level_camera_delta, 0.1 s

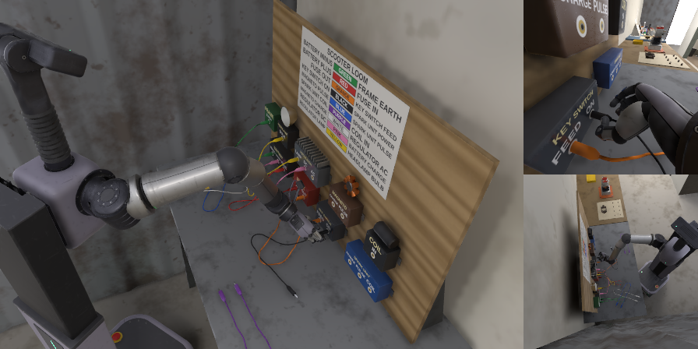R 184 981 875, 69 68 22, 31 -1 -95, 12, tips 14 22 91, 14 57 91, 5 36 63, -9 34 59. Base. Camera 1062, 0 65 76, 100 0 0

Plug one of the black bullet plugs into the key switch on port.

R453475471498528504500t500500500i500500500m500500500r500500497 B500500500
